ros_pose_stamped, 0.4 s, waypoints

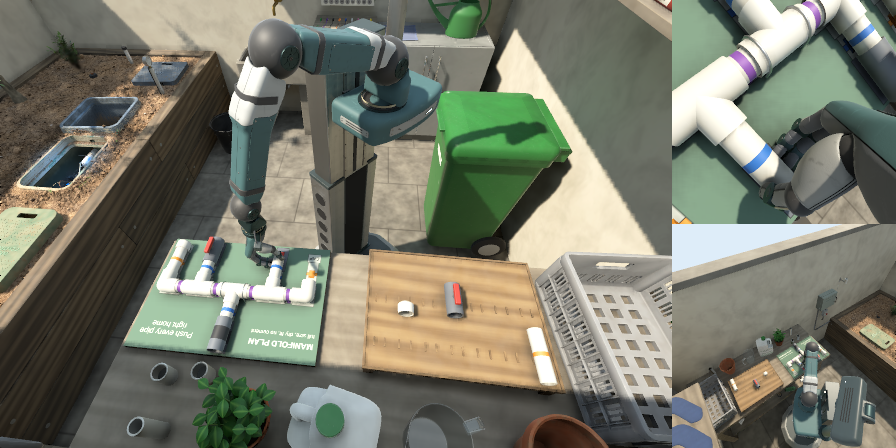R 88 -463 928, 40 45 -80, -54 -59 -60, 27, tips 15 26 124, 24 69 125, 6 67 125. Base. Camera 584 -638 1732, -46 40 -79, 67 74 -2
pose: {position: {x: 0.0882, y: -0.4629, z: 0.9279}, orientation: {x: -0.885, y: 0.341, z: -0.114, w: 0.296}}
gripper: {position: 0.0267}
thumb: {thumb_x: 0.0149, thumb_y: 0.0264, thumb_z: 0.1240}
index: {index_x: 0.0238, index_y: 0.0689, index_z: 0.1252}
middle: {middle_x: 0.0059, middle_y: 0.0673, middle_z: 0.1247}
base: {forward: 0.0000, left: 0.0000, turn_left: 0.000}

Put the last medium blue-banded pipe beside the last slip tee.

pose: {position: {x: 0.0916, y: -0.4654, z: 0.9271}, orientation: {x: -0.885, y: 0.341, z: -0.114, w: 0.296}}
gripper: {position: 0.0123}
thumb: {thumb_x: 0.0163, thumb_y: 0.0441, thumb_z: 0.1193}
index: {index_x: 0.0227, index_y: 0.0601, index_z: 0.1232}
middle: {middle_x: 0.0056, middle_y: 0.0588, middle_z: 0.1218}
base: {forward: -0.0001, left: 0.0000, turn_left: 0.000}
